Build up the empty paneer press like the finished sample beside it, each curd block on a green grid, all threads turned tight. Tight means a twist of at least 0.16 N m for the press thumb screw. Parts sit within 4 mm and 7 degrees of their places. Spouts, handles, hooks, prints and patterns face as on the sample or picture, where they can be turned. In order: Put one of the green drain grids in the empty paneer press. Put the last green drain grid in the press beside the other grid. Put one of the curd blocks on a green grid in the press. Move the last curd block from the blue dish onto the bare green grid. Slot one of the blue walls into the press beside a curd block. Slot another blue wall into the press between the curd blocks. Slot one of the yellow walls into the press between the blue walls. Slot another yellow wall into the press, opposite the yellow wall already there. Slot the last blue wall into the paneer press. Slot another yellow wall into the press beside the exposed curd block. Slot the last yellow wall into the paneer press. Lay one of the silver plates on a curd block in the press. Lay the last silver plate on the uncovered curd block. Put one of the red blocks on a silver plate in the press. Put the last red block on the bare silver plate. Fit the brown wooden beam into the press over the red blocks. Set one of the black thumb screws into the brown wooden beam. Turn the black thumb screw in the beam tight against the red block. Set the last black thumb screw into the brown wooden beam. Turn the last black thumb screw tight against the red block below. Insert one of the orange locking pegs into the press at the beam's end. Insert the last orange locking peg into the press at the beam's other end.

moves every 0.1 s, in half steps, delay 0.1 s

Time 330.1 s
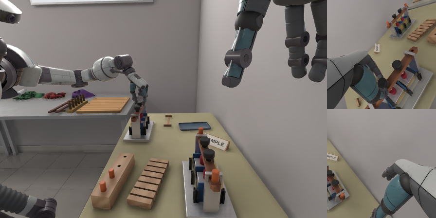C519 R539508314501600500593499536119t521486652i530630654m506630655e415477253 L465572498500600501415499553015t522467653i523418654m509445579e348547564

L501500498497600501500e570510477
L502500497499606502500
L501498498499612502500
L500498496501616503500t500494499i500506499
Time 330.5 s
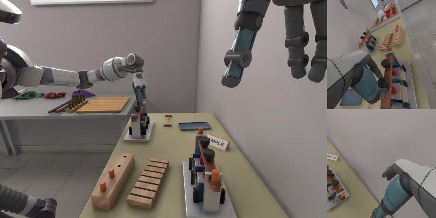C519 R539508314501600500593499536119t521486652i530630654m506630655e415477254 L465572498501600500477500597015t522467653i523418654m509444579e365550558

L499498497501616503500t501500500i500501500e610486451
L499498497501592503500t500501500i500499500e583466466
L500498500501550503500
L499498502503490502500t499501500i500499500e492478510
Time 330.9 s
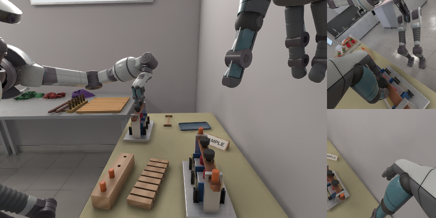C519 R539508314501600500593499536119t521486652i530630654m506630655e415477254 L465572497501600499544500590018t523468653i523416655m509444579e381547552

L497500501502434501500
L498498503500398500500t499503500i500497500
L498500503498388499500t500503500
L499498502498390499500t500502500m500500501
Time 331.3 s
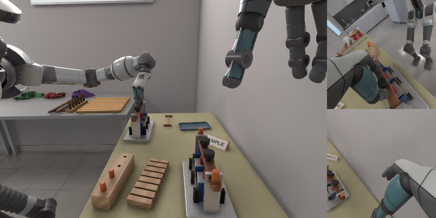C519 R539508314501600500593499537119t521486652i530630654m506630655e415477253 L465572497500600501500499600021t522470653i523414655m509444579e367546559

L500498500499392497500t500501500m500501505
L500500500499396497500i500499500m500500507
L499498502497402496500t499501500i499499500m500500507
L497500501497408496500i499499500m500500507
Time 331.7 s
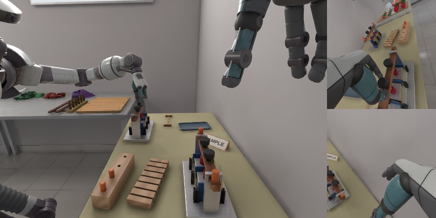C519 R539508314501600500593499536119t521486652i530630654m506630655e415477253 L465572498499600501433498575023t522472653i523413655m509445584e351544564

L498500499499410497500i499499500m499501506e467510507
L499500497499408497500m499500503e494550490
L501500498499404497500m500500502e518578476
L500500500501400498500m500500502
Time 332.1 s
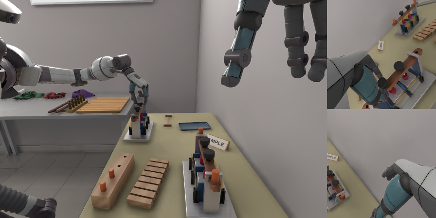C519 R539508314501600500593499536119t521486652i530630654m506630655e415477253 L465572498499600500402499521023t521472653i522411655m508445591e349552563

L499498502501396498500t500499500i500502500
L500498500503390499500t500495500i501505500
L499500497503394499500t500492500i501508500
L501498498504428500500t500490500i501510500
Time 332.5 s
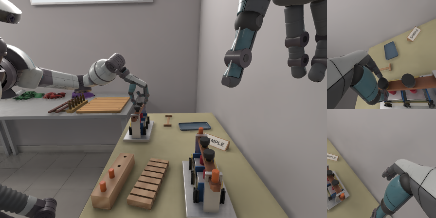C519 R539507314501600500593499536119t521486652i530630654m506630655e415477254 L465572498500600498413499451019t521470653i523414655m508446592e363559557

L501498498504468500500t500501500i500502500
Lt502497499i500504499m500500499
Lt503491497i501508497m500501496
Lt503487497i501510497
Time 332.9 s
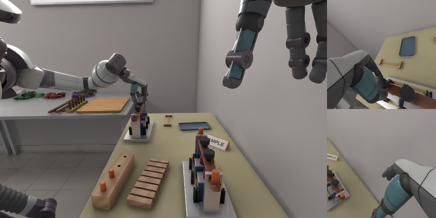C519 R539508314501600500593499536119t521486652i530630654m506630655e415477254 L465572498500600500426500433016t520468653i523418655m508446592e367560554

L502500501500524500500t502490498i501508498m500500496
L502500501500566500500t502493499i501506499m500500496
L501500503500598500500i501505499m500500496
L501500503498608499500t501492499i501506499m500500496e411466540
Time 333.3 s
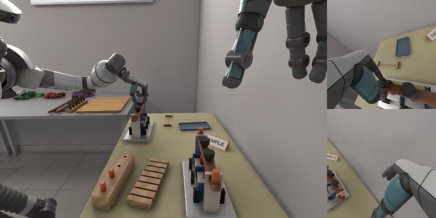C519 R539508313501600500593499536119t521486652i530630654m506630655e415477253 L465572498500600501410500456015t522468653i523418655m509446586e358557559

L501500503498606499500t500490498i501509498m500500496e426460534
L502500501498600499500t500489498i501510498m500500496e448450528
L503500499496596500500t500488497i502512497m500500497e469446522
L502500501496592500500i502513497m500499497
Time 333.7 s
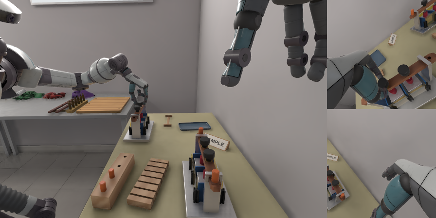C519 R539508314501600500593499536119t521486652i530630654m506630655e415477253 L465572498500600502403499525015t522467653i523418655m509446581e348548564

L502500501496592500500t500488497
L501500498497594501500m500498499
L503500499497598501500e565512479
L502500497499604502500
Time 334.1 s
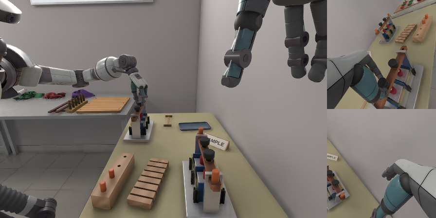C519 R539508314501600500593499536119t521486652i530630654m506630655e415477253 L465572498500600501432500573015t522467653i523418655m509445579e351548563

L502500497499610502500
L500500496501614503500t500492498i501509498e607500456
L500500496501616503500t500498500i500503500
L497498496501606503500t500501500i500499500e597476458
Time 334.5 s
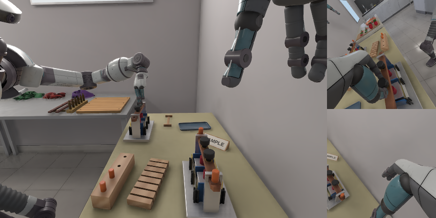C519 R539508314501600500593499536119t521486652i530630654m506630655e415477254 L465572497501600500508500600016t522467653i523418655m509444579e374549555

L498500499501568503500e558470477
L496498503503516502500i500499500
L496500503503454502500t500501500i500499500e461488524
L496500503502410501500t500503500i500497500
